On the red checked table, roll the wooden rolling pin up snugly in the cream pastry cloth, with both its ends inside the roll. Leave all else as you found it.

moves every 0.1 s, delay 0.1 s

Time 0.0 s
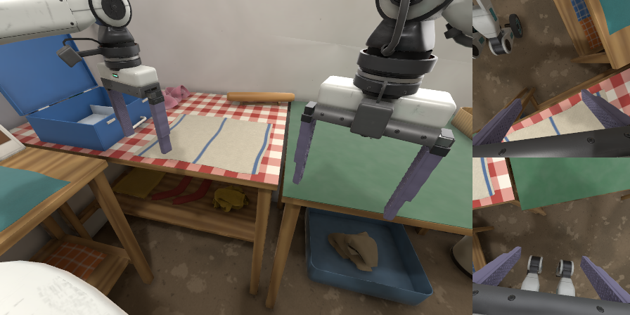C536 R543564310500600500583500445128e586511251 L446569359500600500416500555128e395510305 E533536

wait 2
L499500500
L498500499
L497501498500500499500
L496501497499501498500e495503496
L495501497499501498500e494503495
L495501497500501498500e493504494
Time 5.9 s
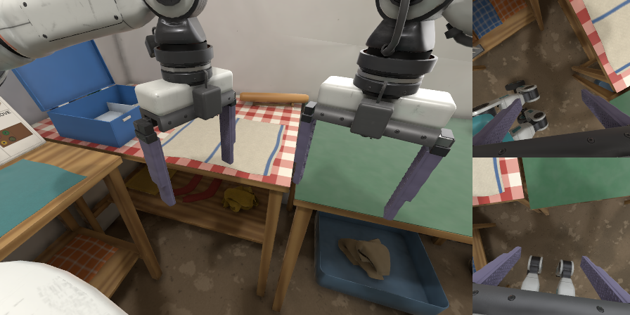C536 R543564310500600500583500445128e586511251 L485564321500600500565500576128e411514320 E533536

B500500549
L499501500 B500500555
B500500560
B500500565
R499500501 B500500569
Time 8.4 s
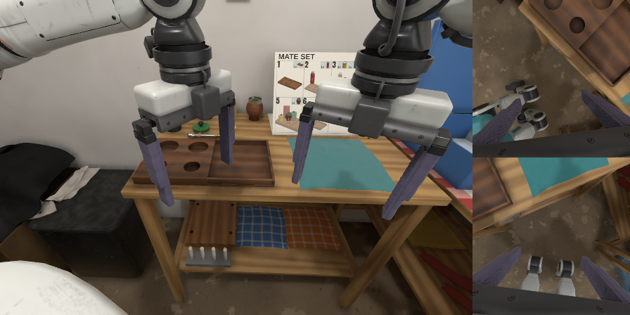C536 R542564311500600500583500445128e586511251 L485564321500600500565500576128e411513320 E533536

B500500529
L501500500 B500500522
B500500514
R501500500 B500500507
B502500499
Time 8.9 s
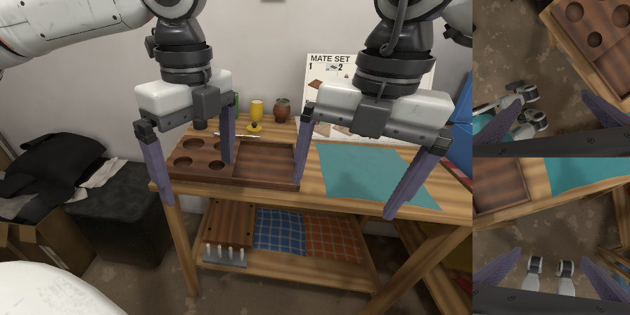C536 R542564310500600500583500445128e586511251 L485564321500600500565500576128e411513320 E533536

B507500490
B514500481
B522499472
R501500500 L501500501 B529499463
L502500500 B534499455
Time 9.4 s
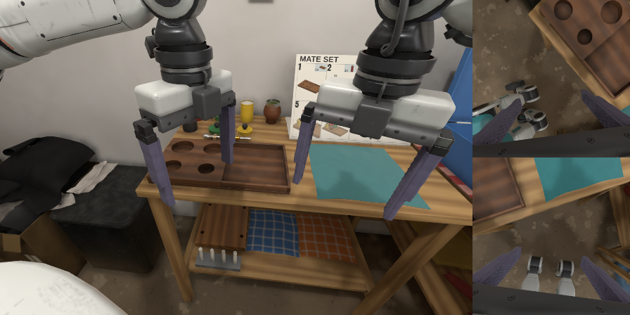C536 R543564311500600500583500445128e587511251 L485564321500600500565500576128e412513320 E533536

R501500500 B540498447
L501500500 B545497440
B550497434
R501501500 B553497429
B556496425
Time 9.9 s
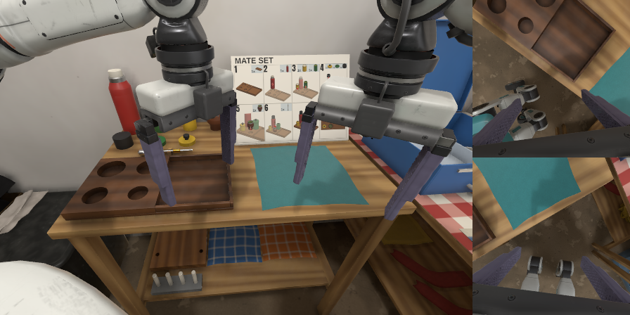C536 R543564310500600500583500445128e587511251 L485564321500600500565500576128e412513320 E533536

B558496422
L501500500 B560496421
B561495420
B560495420
B559496421
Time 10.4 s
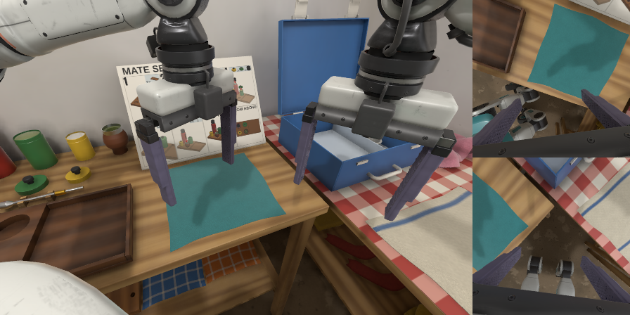C536 R543564310500600500583500445128e587511251 L485564321500600499565500576128e412513320 E533536

L500499499501501500500 B557496424
B554496428
B550497433
B546497439
L499500500 B541498445
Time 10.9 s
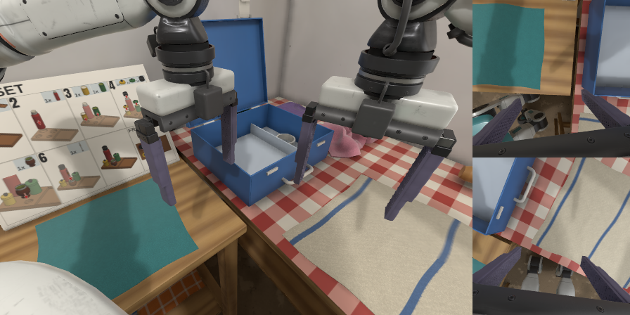C536 R543564310499600500583501445128e587511251 L485564320500600500565500576128e412513320 E533536

L499500500500499500500 B536499453
B530499461
B523499469
B516500478
R499499500 B509500488
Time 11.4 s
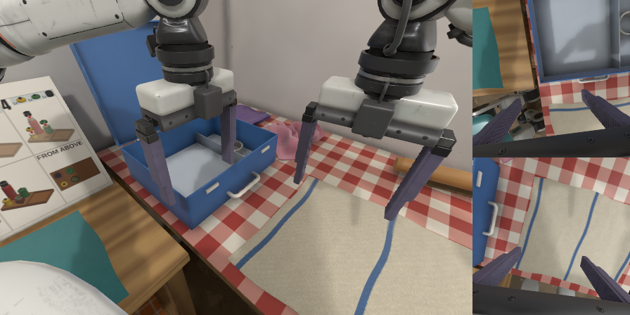C536 R543565310499600500583501445128e587511250 L485564321500600500565500576128e412513320 E533536

R498499500 L498500500
L499500499
hold
hold
R500501501
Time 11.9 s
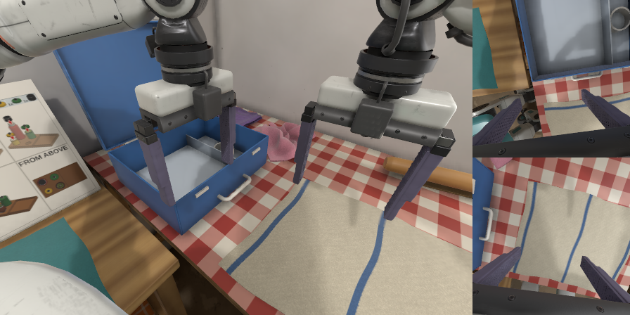C536 R543564310500600500583500445128e587511251 L485564321500600500565500576128e412513320 E533536

hold
R500500500
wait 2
R500500500
E487502
E461507
E427513
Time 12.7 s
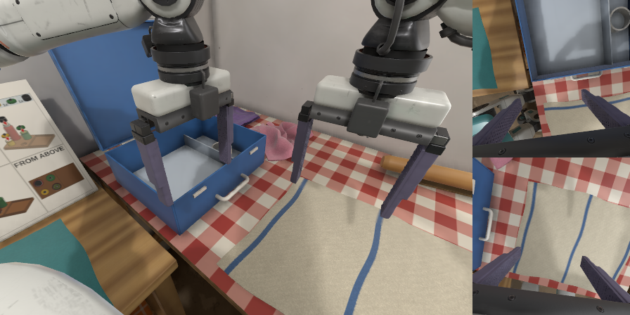C537 R540564312500600500585500447128e586511253 L482564320500600500563500578128e409513318 E532536

E396518
E375522
E368523
E377521
E400517
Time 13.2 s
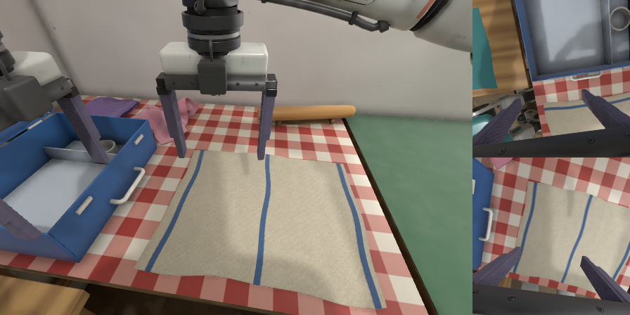C542 R487562321500600500600500503128e557508297 L434562296500600500509500600128e375511253 E498542

E434511
hold
hold
hold
hold
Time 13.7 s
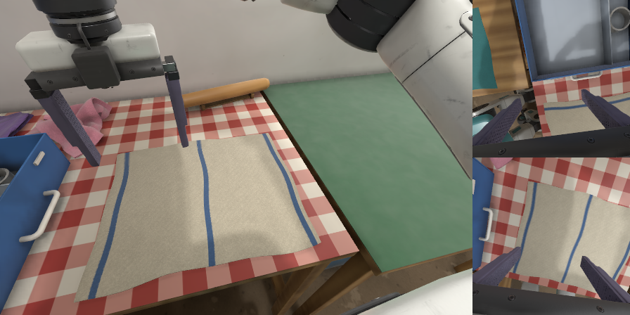C545 R461561313500600500595500532128e535507311 L418561274500600500480500598128e373510216 E481545

hold
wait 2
B500500494
B500500482
B500500472
B500500474
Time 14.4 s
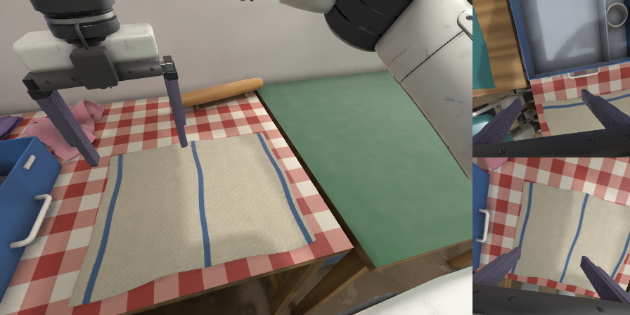C545 R461561313500600500595500532128e534507312 L418561274500600500480500598128e373510214 E481545

hold
hold
hold
hold
hold
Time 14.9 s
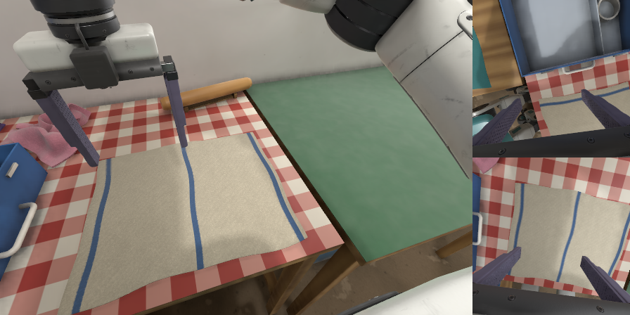C545 R461561313500600500595500532128e535507312 L418561274500600500480500598128e373510216 E481545

R503502515501507504497 L503500500500500500491
R507504531503513507493 L506500500500499500482
R510506538503516509500 L507500501
R509505537503516509490 L507500500500499500474
R509505537504516508500 L507500500
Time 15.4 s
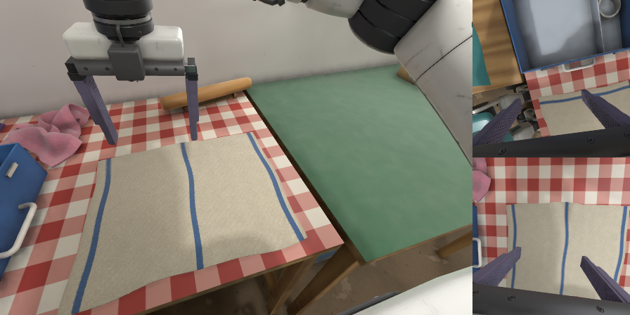C545 R464563326490599504599510514122e543509315 L420561274500600500479500598118e374509217 E481545

R509505538504516508496 L507500501500500500486
R508505538504516509500 L507500501
R509504537504516509497 L507500500500499500491
R509504537503516508500 L506499500
R509504537503516508496 L506499500500499500491
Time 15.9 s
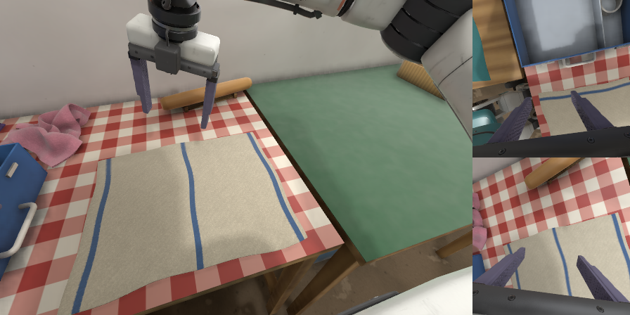C545 R469565346477596516595526485111e555513318 L424561274500600500477500597084e375507219 E481545

R509505538504516509500 L507500501
R510504538504515509497 L507500501500500500491
R510504538504515509500 L507500500
R509504538504516508496e511504500 L506500500500499499491
R510504538504516508500 L507500500
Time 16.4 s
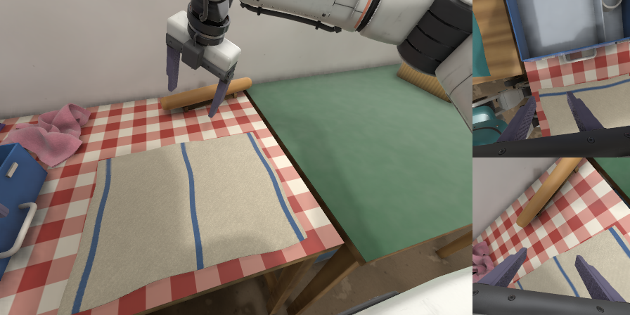C545 R474568367469590530582542460100e564517319 L428561274500600500477500597057e376506221 E481545

R510503538504516509497 L507500500500499500492
R511504538504516509500 L507500501
R511504538504516509496 L507500501500499500491
R511504537504516508500 L506500500
R511504537504516508497 L506500500500500500491
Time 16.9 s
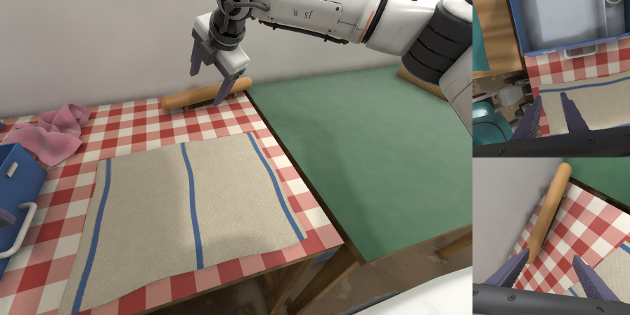C545 R480570388466582546558557442093e568521319 L431561275500600500475500597040e377504224 E481545

R510503538504516509500 L507500500
R510503535503515508500 L507500500500499500500
R507502522502509505500 Le502495500
hold
L500500500
